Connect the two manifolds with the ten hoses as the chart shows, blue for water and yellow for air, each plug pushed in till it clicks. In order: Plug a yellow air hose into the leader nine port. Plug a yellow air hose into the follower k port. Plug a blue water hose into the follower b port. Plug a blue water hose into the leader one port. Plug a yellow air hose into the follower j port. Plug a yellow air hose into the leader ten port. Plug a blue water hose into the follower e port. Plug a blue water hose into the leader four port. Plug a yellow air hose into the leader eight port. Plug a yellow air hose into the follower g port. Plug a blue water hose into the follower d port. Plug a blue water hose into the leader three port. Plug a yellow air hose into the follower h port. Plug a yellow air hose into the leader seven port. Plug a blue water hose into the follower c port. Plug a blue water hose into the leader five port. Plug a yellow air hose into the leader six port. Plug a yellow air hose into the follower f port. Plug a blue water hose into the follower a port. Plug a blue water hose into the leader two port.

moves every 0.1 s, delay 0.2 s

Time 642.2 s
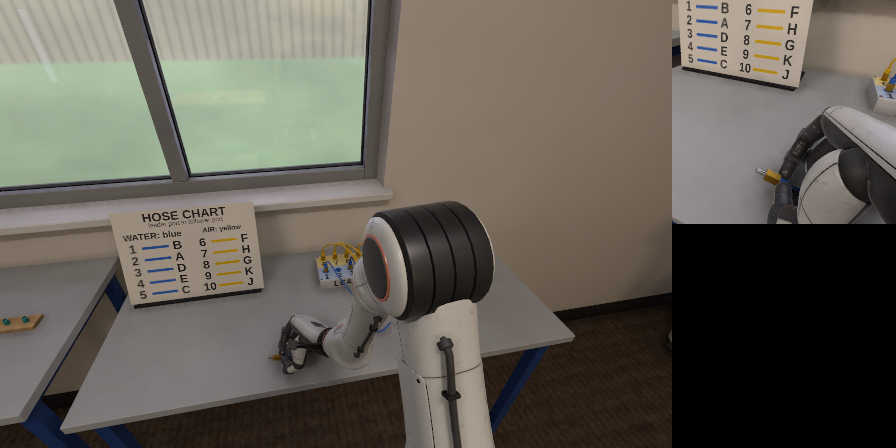C534 R462692370449585488476500597000t524552654i527578656m509564588r486562579l468560572e519547304

Rt501499500i503501500
Rt500498500i501502500l501500500
Rt500498500i501503500
Rt500493500i498509500m500498507r500498505l500500503
Rt500495500i497508500m500499508l501497507
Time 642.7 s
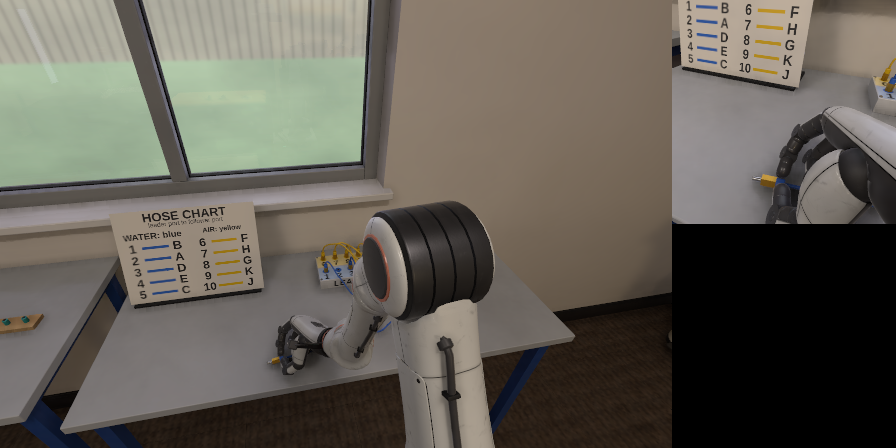C534 R462692370449585488476500597001t525549655i531580657m509564589r486561580l468559572e519547304

Ri496506500m499500508r500496506l501498504
Ri497502500m499500508r500498508l501498506
Ri497500500m500499507l501499506
Rm500499506r500501505
R502497500r500500503
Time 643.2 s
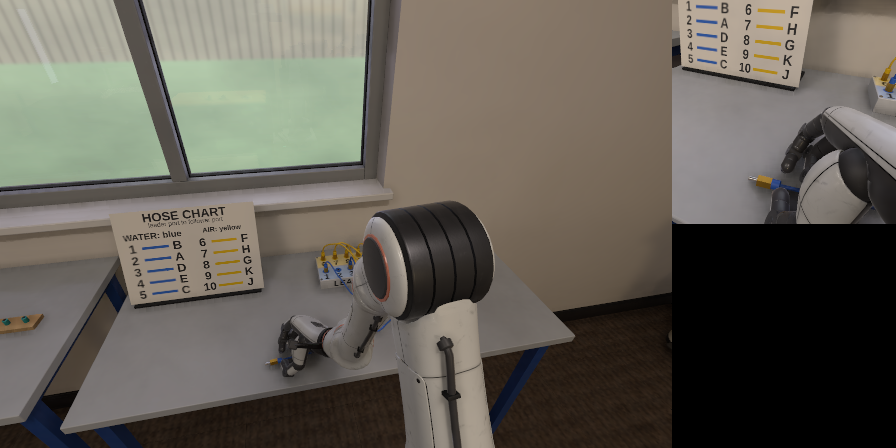C534 R462692370449585487476500597011t525544654i527589657m509563601r486557590l469556580e519547304

R506491501i499500500l501500501
R509484501
R512481502
R514481503
R514481503
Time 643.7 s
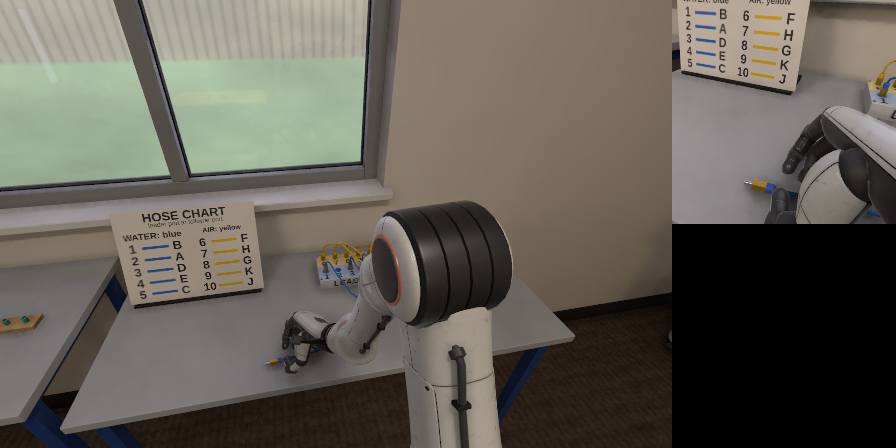C534 R464687370448585488476500597010t525544655i525589657m509562605r486557594l470556584e521545301

R511484502
R506491500
hold
R500500500
hold
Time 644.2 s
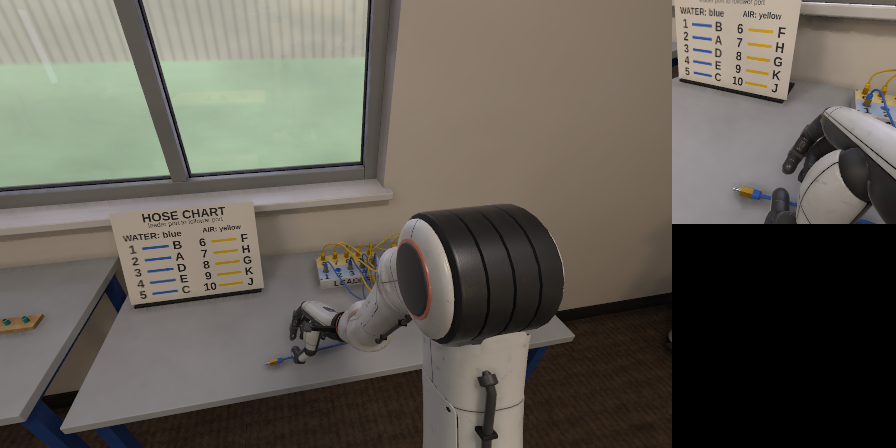C534 R470680372449585488476500597010t525544655i525589657m509562605r486557594l470556584e525541294

R498502498500499500500
R491508495500497500500
R485514494500496501500
R484516494500496501500
R487515494500497500500
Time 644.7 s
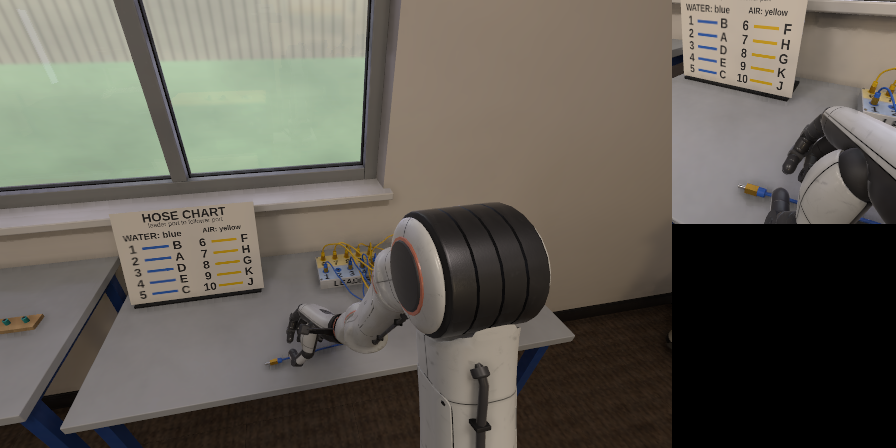C534 R467682371449585486473500596010t525544655i525589657m509562605r486557594l470556584e525542296

R490513495
R492512497
R496510498
R499507499
R500502499
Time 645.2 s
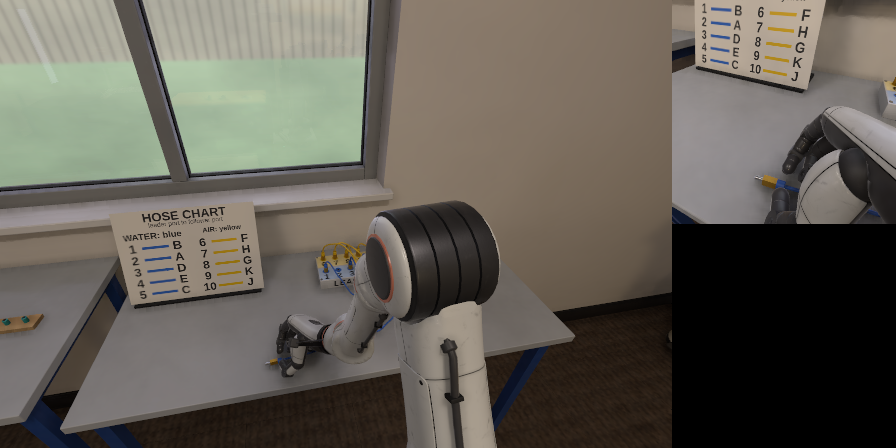C534 R461690368450585484470500595010t525544655i525589657m509562605r486557594l470556584e520546303

hold
hold
hold
Rt500504500i501495500
Rt500505500
Ri500494500
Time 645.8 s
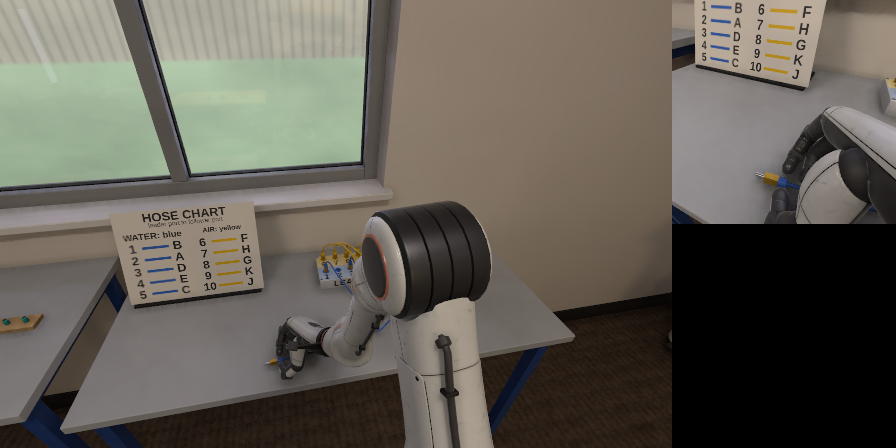C534 R460692368449585484470500595010t525544655i525589657m509562605r486557594l470556584e519547305

Rt499503500i500494500
Ri500494500
Rt500503500i501494499
Rt500504500i501494499
Rt500504500i501494500
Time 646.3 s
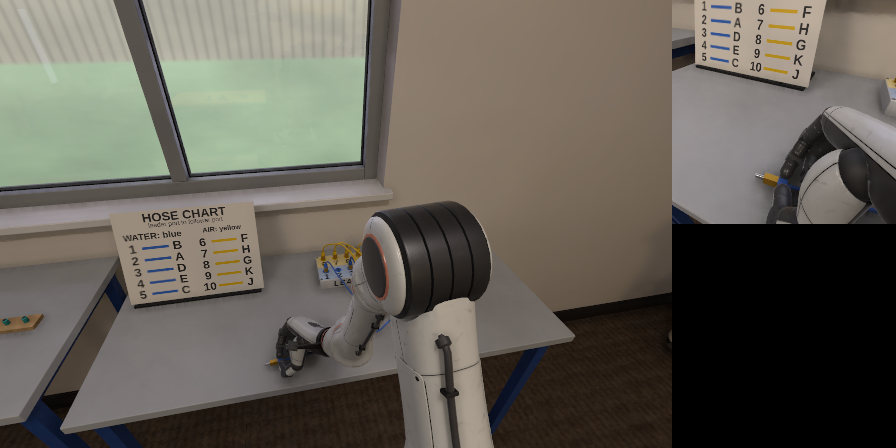C534 R460692368449585484470500595000t524550655i526580657m509562605r486557594l470556584e519547305

Rt501503498i501496498m500500499r500501499
Rt501504497i501496496m500500497r500501497l500500498
R501499499t501507497i501493496m500500496r500500496l500500497
R500495500t501508497m500500496r500500496l500500497
R500492500t501509497i501492497m500500497r499501497l500501497
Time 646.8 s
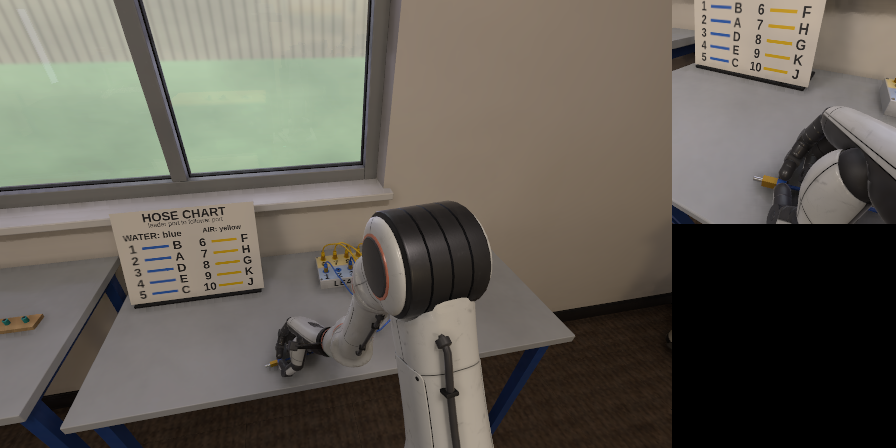C534 R460692368449585484470500595000t524551655i527578657m509562604r486557592l470556584e519547305

R501489499t501509496i501491495m500500497r499501498
R501486499
R501483500t501510495i502490494m500500498r500501498l501500498
R500481500i502489494m500500498r500501497
R500480499t502511495m500501498l501500498
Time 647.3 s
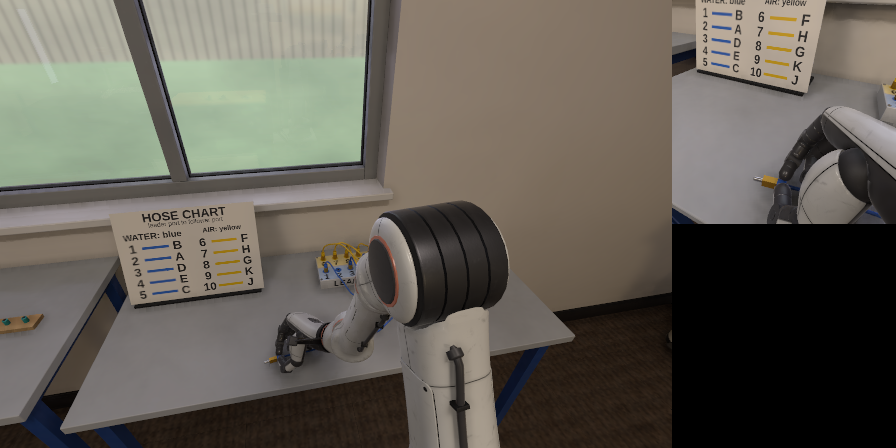C534 R460686368449585484470500595000t524551655i526578658m509562598r486558588l469557579e520545301

R501483499t502512494i503488493
Rm500500499
Rt502513494i502487493
Ri501486492m500500498r500501498l500501498
Rt501512494i501488493m500501496r500501497l500501497
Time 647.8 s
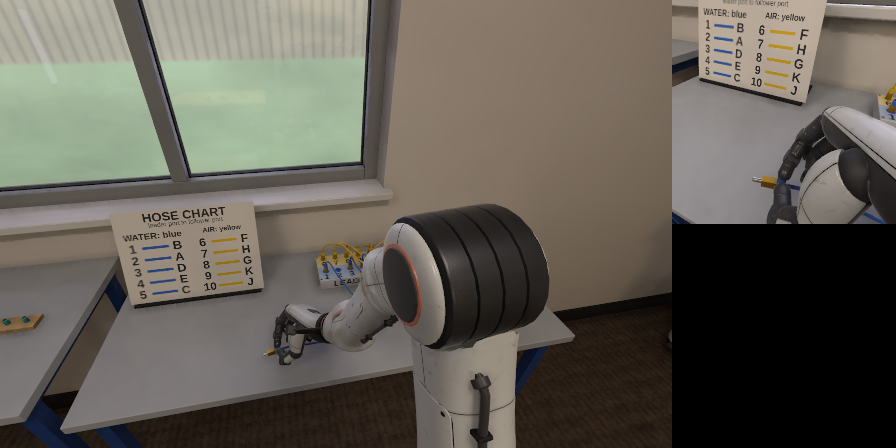C534 R460679368449585484470500595000t525551655i527578658m509563596r486558585l470557577e523542293

Rm500500496r500501496l500501497
R501493501m500501496l500501497
R502480503501499500500r499501497
R503467507503497499500t502513494i503487492r499502498
R506457512505493497500m500500499
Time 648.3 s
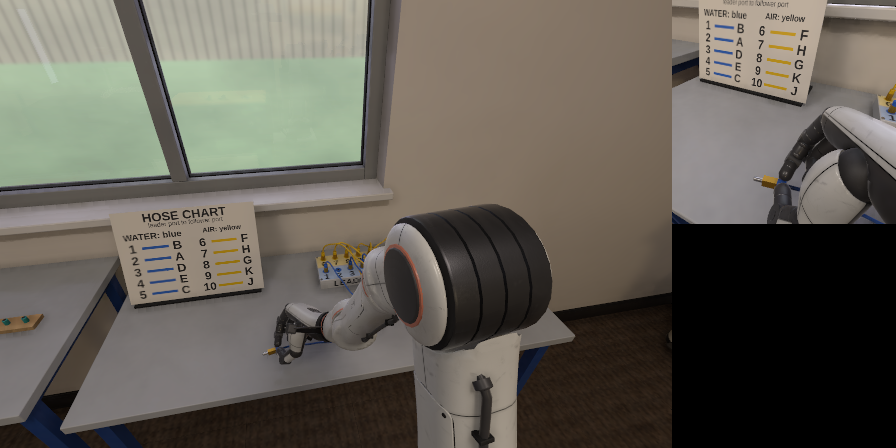C534 R461677368449585484470500595000t524551655i526578658m509564590r486559581l469559573e523541293

R508454518505491495500t502515493i503485491
R509457521505490492500t503517492i503483490
R510461523505490489500t503519490i504482488
R511466526505491487500i504481488
R512473528505493485500t503520489m500500501
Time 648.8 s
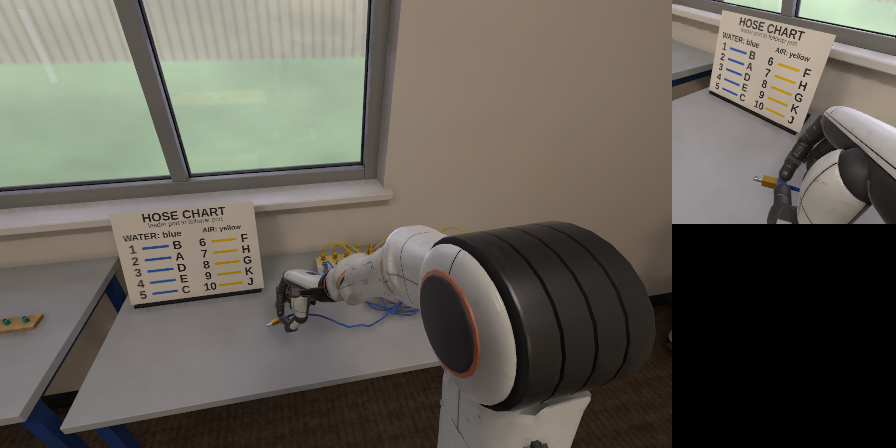C534 R464656377460591486457495590000t524551655i526578658m509564589r485561580l469559572e527537281

R512480529505495483500t503521489i504480487
R512485530505496482500r500500501l501500501
R512490530505497482500i504479486
R513494529505499482500t503522488i503478485
R512496527506500482500
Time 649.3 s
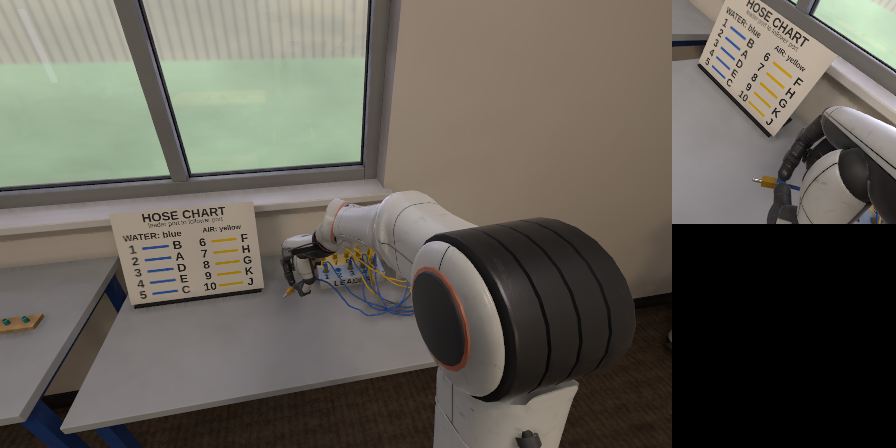C534 R473644393490599491447502585000t524552655i527578658m509564590r485561580l469559573e526538282

R511497527507500482500
R511499527508500483500i504477485m500500499r500501499l500500499
R511500527509500483500
R511500526509501483500
R512500526510501483500
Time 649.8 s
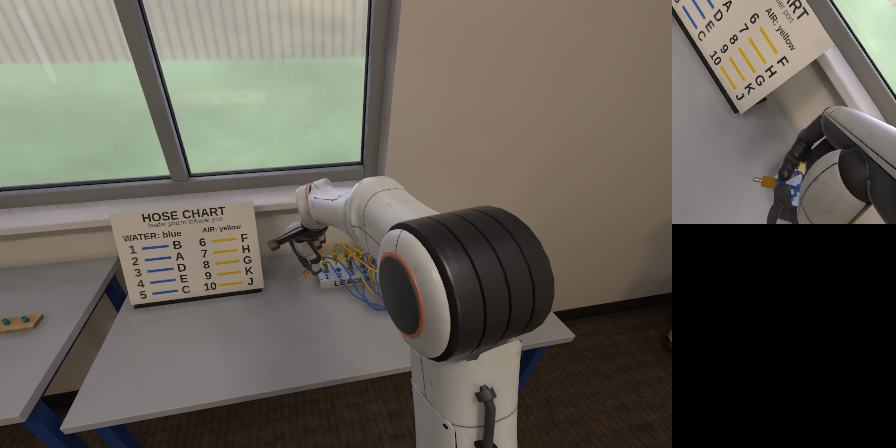C534 R481643410522598502449509586000t524552655i526578658m509564589r486561580l469559573e522541290

R512501527511501483500
R512501527512500484500
R513502528513500485500
R514504530513499486500
R515507533514498486500
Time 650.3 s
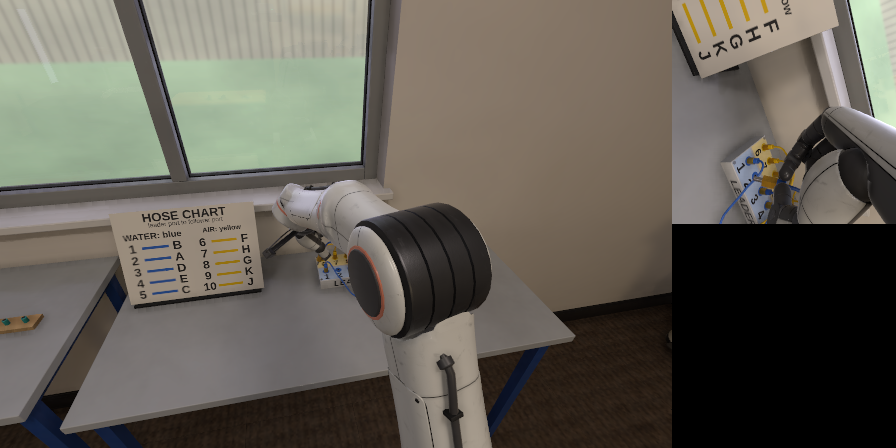C534 R489642426549585519454507589000t524551656i526578658m509564589r486562580l468559572e516545298

R516512534514498486500
R516520536513497487500
R514527531510496489500
R510528519506497493500
R505521507503498496500
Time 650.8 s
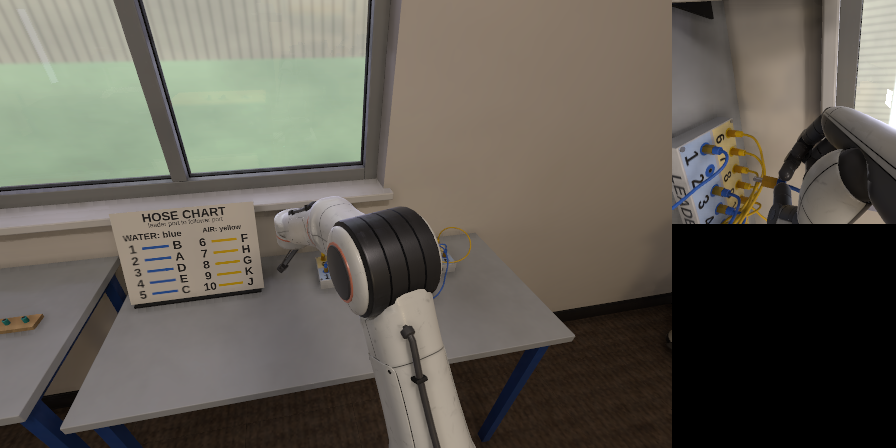C534 R498648447566565537453498588000t524551656i526578658m509564589r486562580l468559572e511553310

hold
R501503498i505478485r500500499
Rt503517491i504482489m500501499r500500498l500501499
Rt503513494i503486492m500501498r500501497l500501498
Rt502511495i502488493r500501499l501500499
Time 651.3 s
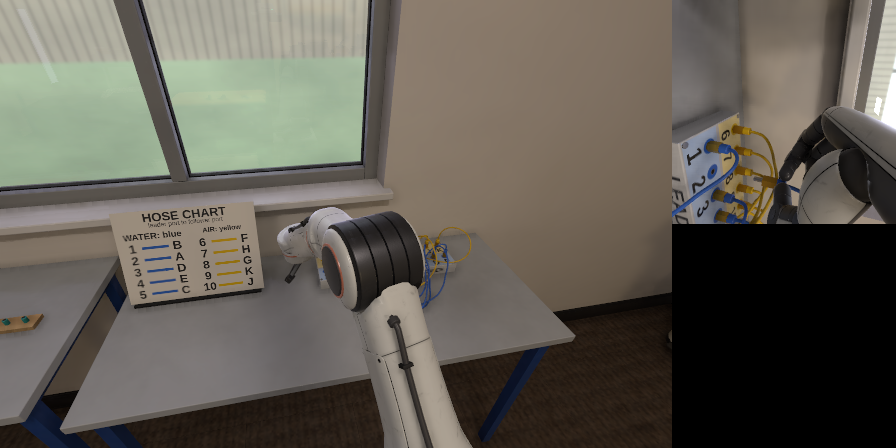C534 R500654450569560541451497587000t524551656i526578658m509564589r486561580l468559572e509558316

Rm500499500
R502500499r499500501l501500501
hold
hold
hold
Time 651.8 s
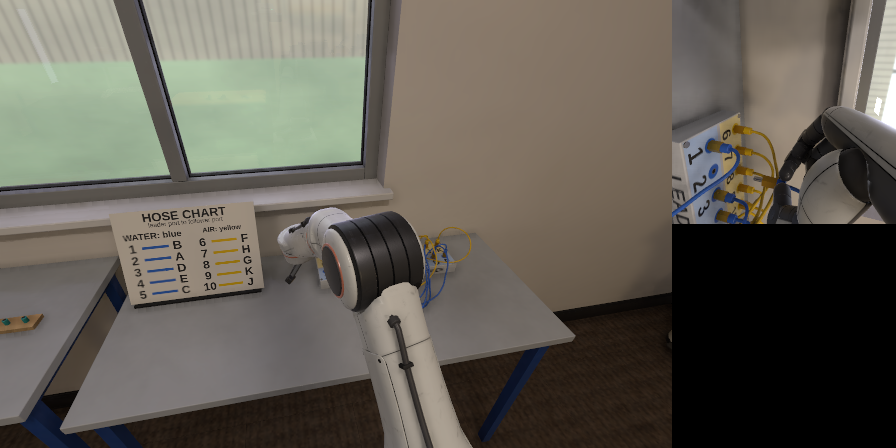C534 R500655450569560541451497587000t524551656i526578658m509564588r486562579l469560571e509558316

hold
R501509499501500499500
R501519499502500498500
R501524499502500497500t502513494i503487492m500500501
R502522499502500497500t502515493i503485491l501499501
R502522499t502511494i503488492l501500500
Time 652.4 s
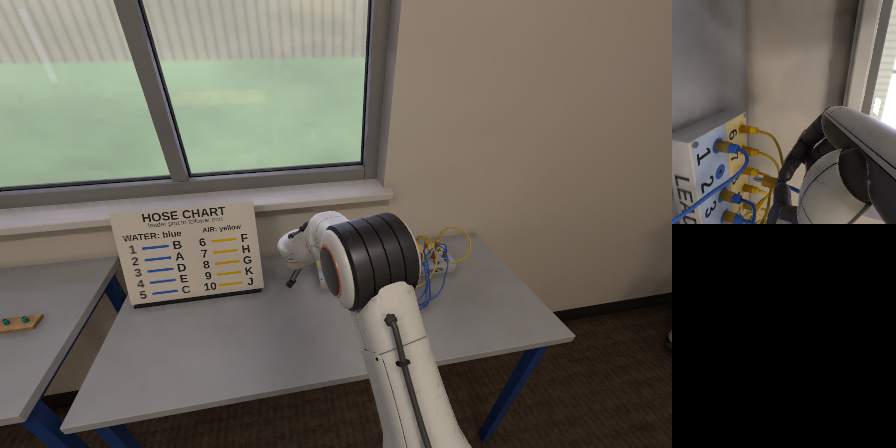C534 R500659450569559542451497587000t524551656i526578658m509564588r485562579l468560572e508560318

R501521499
R501515499
R501509499
R501506499i501488493
R501505499
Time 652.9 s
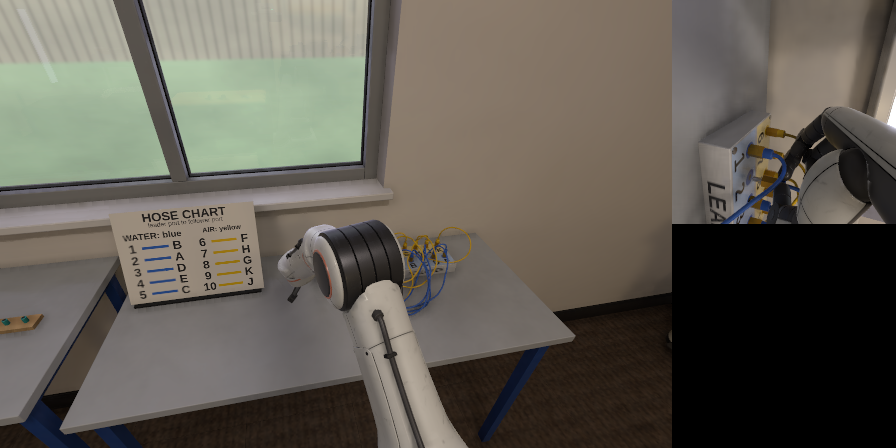C534 R500670450571556542451497587000t525551655i527578658m509564589r485562579l469560572e505565322

Rt502513494
R501503499t503516493i503486491
Rt504518492i504484490
Rt504519491i504481489
Rt505522489i505480487
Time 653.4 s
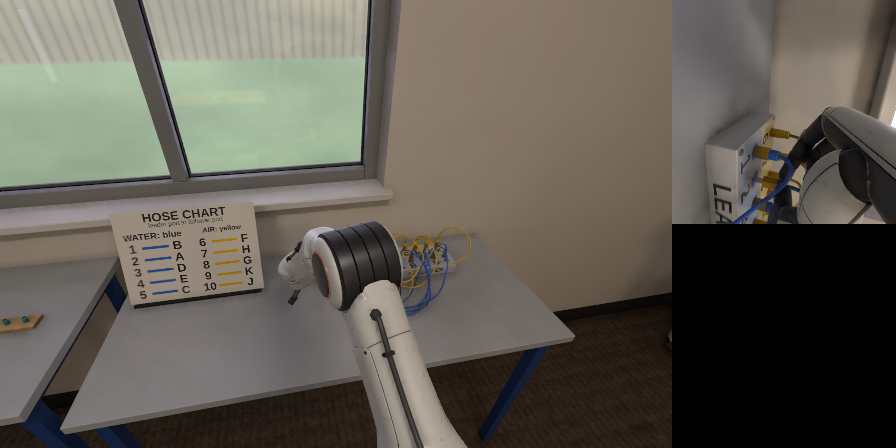C534 R500672451571556543450496587000t523551655i526578658m509564589r485562579l469560572e505566323

R501502499t505524488i505478485
R501500499
R501498499
R502498500
R502498501
R501500501t504519490i504481488m500501500
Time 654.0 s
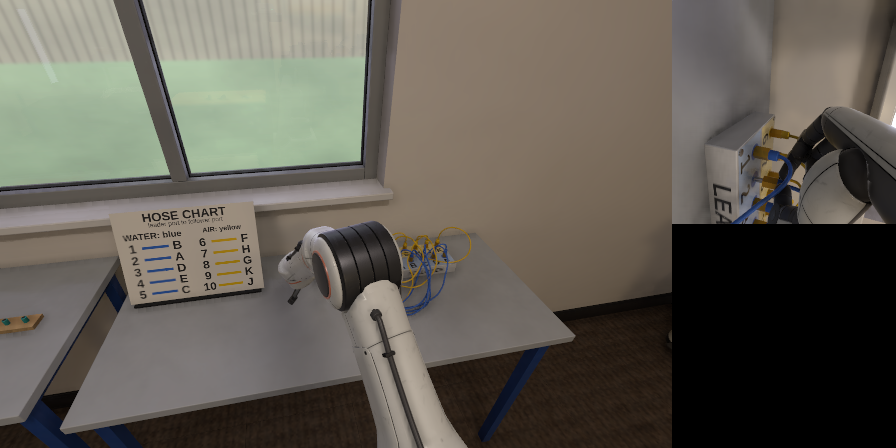C534 R500672450571556543450497587000t524551656i526578658m509564589r485562579l469560572e505566323

Rt504515493i503485491m500501498r500501498l500500499
R501501499t503512494i502488493m500501499r500500499
hold
R501502499m500500501l501500501
R501502499
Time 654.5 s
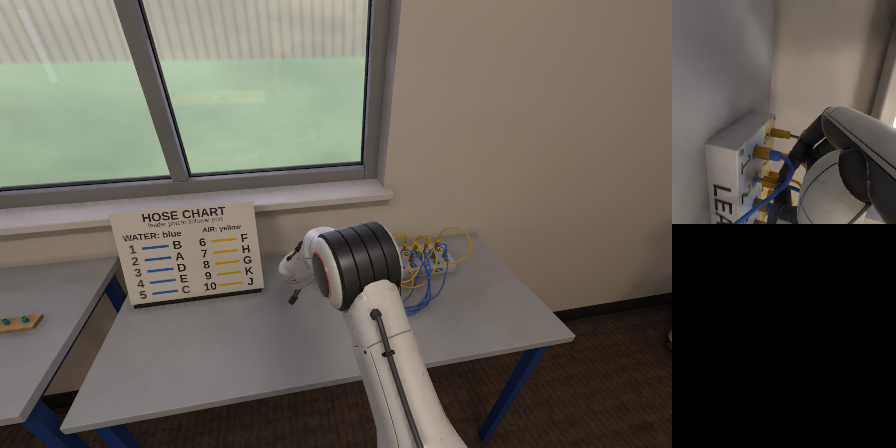C534 R500672451571556543450497587000t524551656i526578658m509565587r485562578l468560571e505566323

R501502499t503513494i503487492r500500501
Rt503515493i503485491
Rt504517492i504483490
Rt504519490i504481488
R501502499501500500500t505522488i505479486m500499501
